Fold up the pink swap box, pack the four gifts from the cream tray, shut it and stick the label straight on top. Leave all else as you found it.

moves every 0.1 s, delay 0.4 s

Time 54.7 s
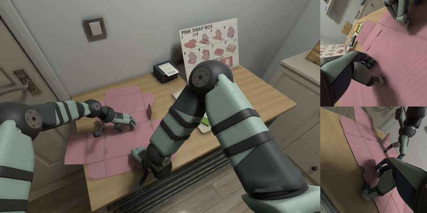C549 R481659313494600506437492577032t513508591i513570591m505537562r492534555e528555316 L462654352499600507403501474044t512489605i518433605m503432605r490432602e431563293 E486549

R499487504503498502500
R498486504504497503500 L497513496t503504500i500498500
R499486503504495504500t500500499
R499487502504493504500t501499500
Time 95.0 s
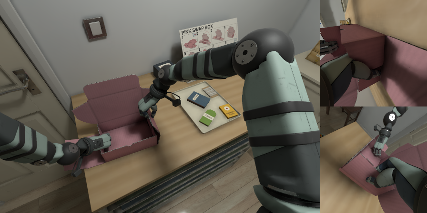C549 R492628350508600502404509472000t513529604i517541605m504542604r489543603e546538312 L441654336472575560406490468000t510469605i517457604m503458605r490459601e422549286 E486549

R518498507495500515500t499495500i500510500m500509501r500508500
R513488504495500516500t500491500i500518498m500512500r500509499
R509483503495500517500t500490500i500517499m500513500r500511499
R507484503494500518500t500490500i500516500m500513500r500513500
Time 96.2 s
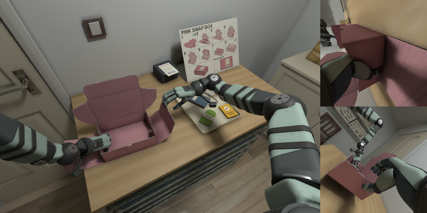C549 R513624360437575481428434478045t512510604i518567605m503567605r489568602e582580315 L440654336472575560406490468000t510469605i517457603m503458605r490459601e421549285 E486549

R511510504499510506500
hold
R498500500500501500500
hold
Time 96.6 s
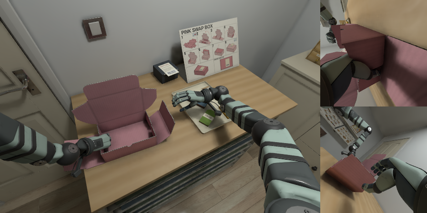C549 R522631364420558482444418488045t512510604i518568605m503568605r489569602e581601310 L440654335472575560406490468000t510469605i517458603m503458605r490459601e421549285 E486549

R497501498
R491512495
R485524491
R480525489500499500500
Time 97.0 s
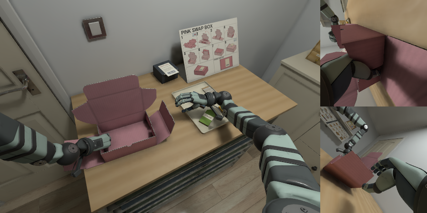C549 R524633365417555487446416492045t512510604i518568605m503568605r489569602e583605308 L440654336472575560406490468000t510469605i517457603m503458605r490459601e421549286 E486549

R477520488500498500500
R475512489500496500500
R473505489500494500500
R474499490500493500500
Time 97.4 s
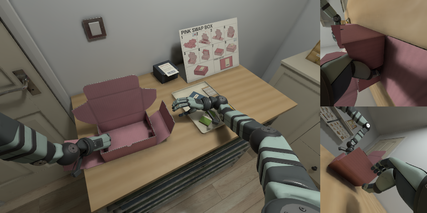C549 R520640362417555487446416492045t512510604i518568605m503568605r489569602e581607308 L440654336472575560406490468000t510469605i517457603m503458605r490459601e421549286 E486549

R474497490500493499500
R476494491500495499500
R476491491501497498500
R476489491502498493500
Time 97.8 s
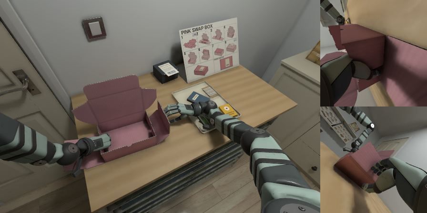C549 R510644358418554481447416488045t512510604i518568605m503568605r489569602e576610308 L440654336472575560406490468000t510469605i517457603m503458605r490459601e421549286 E486549

R476488491503499489500i500499501
R476489491504500486500
R477492491505500484500
R480495493505500482500
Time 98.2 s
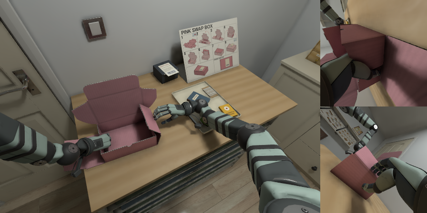C549 R500641354421557476446418484045t512510604i517568605m503568605r489569602e573608311 L440654336472575560406490468000t510469605i517458603m503458605r490459601e421549286 E486549

R484498494505500482500i500500499m501501500
R489501496506500482500
R493503497506500482500
R495507498505500483500i500501500m500501500
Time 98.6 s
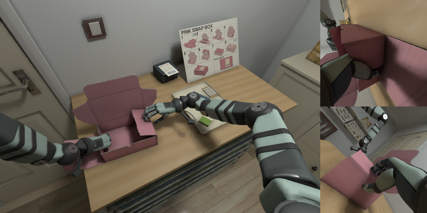C549 R490638350435574480429432479045t512510604i517568606m503568605r489569602e574589317 L440654336472575560406490468000t510469605i517457603m503458605r490459601e421549286 E486549

R495512498504500484500
R496516499504500487500
R497518499503499490500
R496518499503499488500
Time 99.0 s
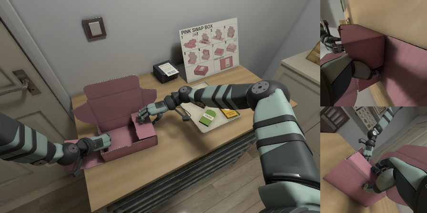C549 R488639349457589488414455474045t512510604i517567605m504568605r489569602e569572320 L440654336472575560406490468000t510469605i517457603m503458605r490459601e422549286 E486549

R495516499504498485500m499499500
R496509499504499489500
hold
R499501499m500498501
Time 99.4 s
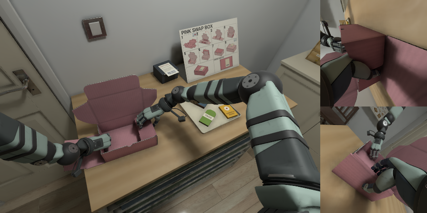C549 R487646349474596492408473472046t512510604i517569605m504569605r489569602e562566321 L440654336472575560406490468000t510469605i517457603m503458605r490459601e422549286 E486549

Ri500499500
R499501500
hold
hold
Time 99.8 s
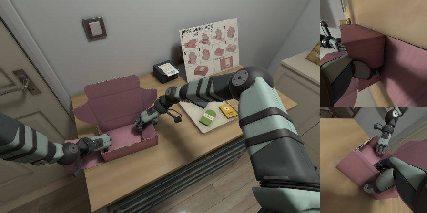C549 R487649349486599496406486470046t512510604i517569605m503569605r489569602e555562321 L440654336472575560406490468000t510469605i517457604m503458605r490459601e422549286 E486549

R500502500t500504500i500497500r500497500 Lt504479492i499506498
R501504500t500506500i500495500r500495500 L497510497t506468483i499513494m501508496r501502499
R501505500 L497509497t508460475i499518490m501511494r501504498
R501505500t501507500m500496499r500495500 L498508497
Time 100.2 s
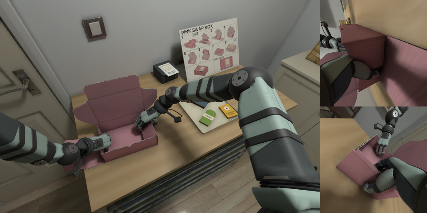C549 R487649349486599496406486470045t512510604i517568605m503568606r489569602e555563321 L440654336472575560406490468000t510469605i517457604m503458605r490459601e422549286 E486549

R501506500t502523495i500489498m500492498 Lt508461475
R501505500t504536487i500481495m500488496r501495499 L498507497
R501503500t504536485i500481494r501494499
R500501499t504535484i499479493m501488497r500495499 L498506497
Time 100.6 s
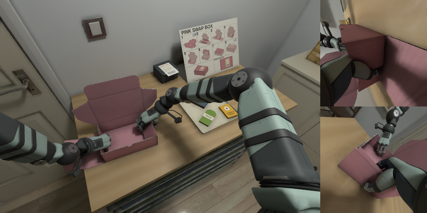C549 R487650349486599496406486470040t512513604i517565605m503567606r489565602e555563321 L440654335472575560406490468000t510467604i517457604m504458605r490460601e422549285 E486549

R499499498t504531486i499479493m501488498r500495499 L498505497
R499498498i499479493m501488497r500495499
R499497499r500495499 L498504497
R499496499i500481492r500495499
